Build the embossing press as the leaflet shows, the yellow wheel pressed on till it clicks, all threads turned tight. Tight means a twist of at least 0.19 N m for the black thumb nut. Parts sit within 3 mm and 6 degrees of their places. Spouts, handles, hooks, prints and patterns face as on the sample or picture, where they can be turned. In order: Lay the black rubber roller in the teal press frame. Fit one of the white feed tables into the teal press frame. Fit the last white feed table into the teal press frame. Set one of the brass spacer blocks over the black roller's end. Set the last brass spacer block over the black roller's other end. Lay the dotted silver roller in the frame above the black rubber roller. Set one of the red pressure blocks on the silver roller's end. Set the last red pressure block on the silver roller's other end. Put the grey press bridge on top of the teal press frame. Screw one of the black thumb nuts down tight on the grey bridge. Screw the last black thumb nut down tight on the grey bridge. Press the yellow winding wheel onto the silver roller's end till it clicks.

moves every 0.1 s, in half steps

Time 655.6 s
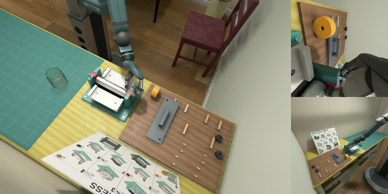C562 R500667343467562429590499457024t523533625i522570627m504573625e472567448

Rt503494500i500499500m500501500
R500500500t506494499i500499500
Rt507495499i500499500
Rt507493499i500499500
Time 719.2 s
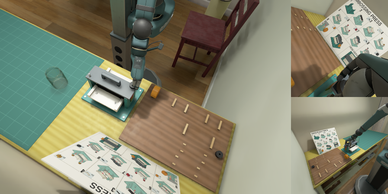C562 R509659352499600499482499402023t517522624i515575626m507544574e523545441

R453502509501512498500t499499500
R440504515501516498500
R447500510500512500500i499492499
R463500466i500491499
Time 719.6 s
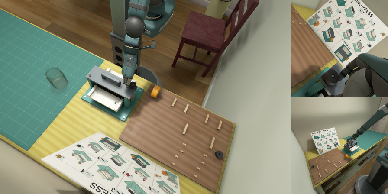C562 R500659352500600499473499404023t516521624i515573625m507544574e521545442

R488502440502498501500i500496500
R521504463503492500500i500500501
R546498489500490500500i500502501
R557498486497488500500i500501500
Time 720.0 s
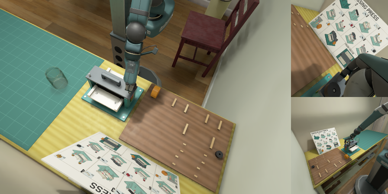C562 R505659345500600500479500402028t512515625i515573626m507544574e521546436

R549500495497490500500t506506500
R534500537500494500500t504508499
R508498562500502500500
R476498537500508500500t500501500
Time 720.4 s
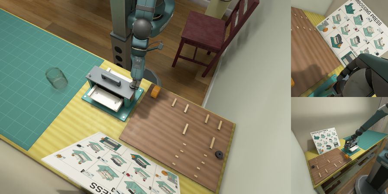C562 R509659352500600499481499402023t517522624i516575626m507544574e523545441

R454502511500512500500t499499500
R442504516503514500500
R451500529501512498500t499499500i499493499
R476500525i500491499
